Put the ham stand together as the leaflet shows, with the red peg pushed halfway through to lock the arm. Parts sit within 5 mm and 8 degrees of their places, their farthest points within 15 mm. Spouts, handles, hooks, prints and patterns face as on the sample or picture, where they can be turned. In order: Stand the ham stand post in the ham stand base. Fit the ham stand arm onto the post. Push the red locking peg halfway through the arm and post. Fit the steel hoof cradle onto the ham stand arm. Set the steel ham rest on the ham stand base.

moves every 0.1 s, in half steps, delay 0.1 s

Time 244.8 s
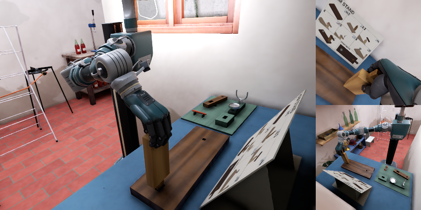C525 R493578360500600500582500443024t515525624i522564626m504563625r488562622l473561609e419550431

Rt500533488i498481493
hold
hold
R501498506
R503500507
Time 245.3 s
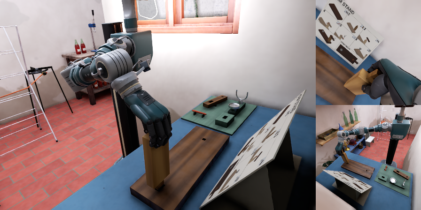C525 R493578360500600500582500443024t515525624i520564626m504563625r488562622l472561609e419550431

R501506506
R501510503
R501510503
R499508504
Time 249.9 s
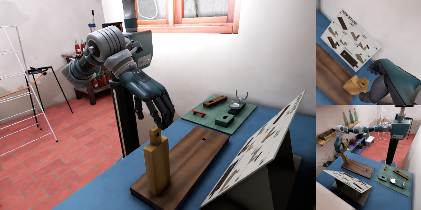C525 R491563364501600501588499453068t515505624i521588625m504588626r487588622l473590609e421547430

R457472592497462501500
R457480599499460502500
R458486602499460502500
R462494602497460501500e422452541
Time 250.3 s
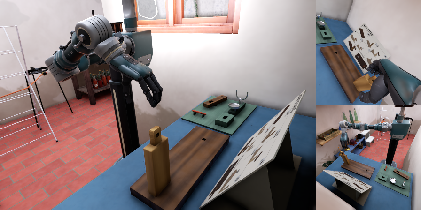C525 R483558383500600499598500478068t515505624i521588625m504588626r487588622l473590609e405541436

R464502604498458499500
R470510605498458499500
R475518606500460500500
R480524605500460500500
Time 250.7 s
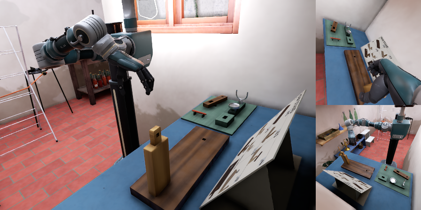C525 R476559403500600496600500507068t515505624i521588625m504588626r487588622l473590609e390531445

R483528604498458499500
R487534605498458499500
R490538604498460499500
R495542600498460499500
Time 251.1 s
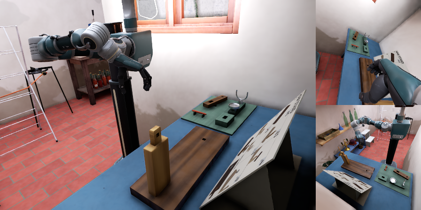C525 R473565425502600495593500536068t515505624i521588625m504588626r487588622l473590609e381526454

R499544598498460499500
R508546595498460499500
R520548593498460499500
R535548588499458497500
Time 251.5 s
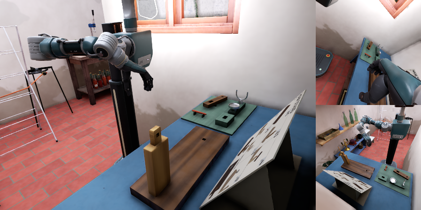C525 R473574444504600494579500561068t515505624i521588625m504588626r487588622l473590609e378526457

R547546585499458497500
R557544580498460499500
R565542575498460499500
R570540571499460497500
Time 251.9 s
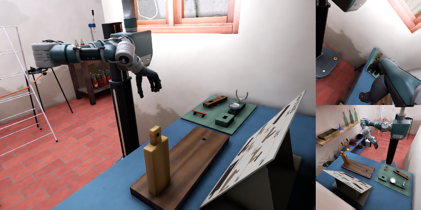C525 R483584461507600495558500581068t515505624i521588625m504588626r487588622l473590609e386531448

R573538566499460497500
R577536564499460497500
R580534561499460497500
R581534559499460497500
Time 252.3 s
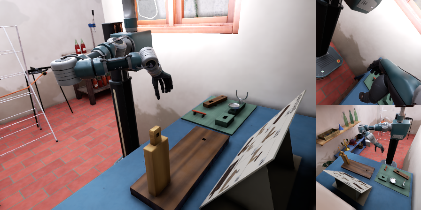C525 R499592475510599497532499595068t515505624i521588625m504588626r487588622l473590609e409546434

R582534557498460496500e632558483
R583534556498460496500
R585530552498460496500
R588530552501460496500
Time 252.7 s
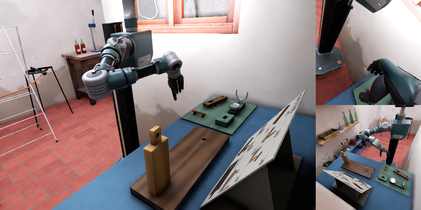C525 R517600486512599500504500600068t515505624i521588625m504588626r487588622l473590609e437559430

R589530550501460496500
R587530549499460497500
R589528548499460497500
R590528546501460496500e615510551
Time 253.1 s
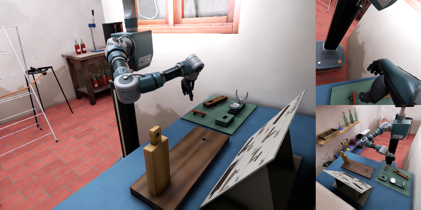C525 R535606496513599504475500597068t515505624i521588625m504588626r487588622l473590609e464567436

R591528544501462496500
R589528543501464496500
R587526542501468498500
R578522535501476498500
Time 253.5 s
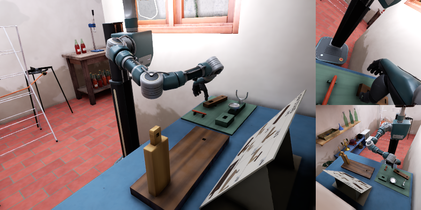C525 R554612505514599509449499586068t515505624i521588625m504588626r487588622l473590609e488569448

R566518530499484497500
R549516524499490497500
R535510519498494499500
R524506511498496499500
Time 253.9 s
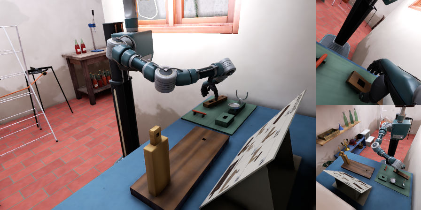C525 R567616510513599511440499580068t515505624i521588625m504588626r487588622l473590609e502569461

R516504508
hold
R502500504
hold
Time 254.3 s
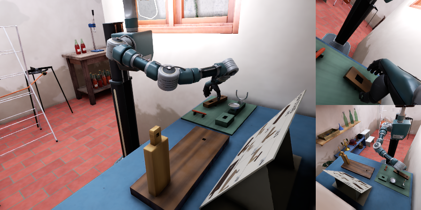C525 R570617511513599511439500579068t515505624i521588625m504588626r487588622l473590609e506568465

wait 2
R499512502t500508501i500494500m500494500r500494500l500494500
R499524502t500513501i500489500m500489500r500489500l500489500
R499532502t500513500i500488500m500488500r500488500l500488500
R501530503t500510500i500488500m500488500r500488500l500489500
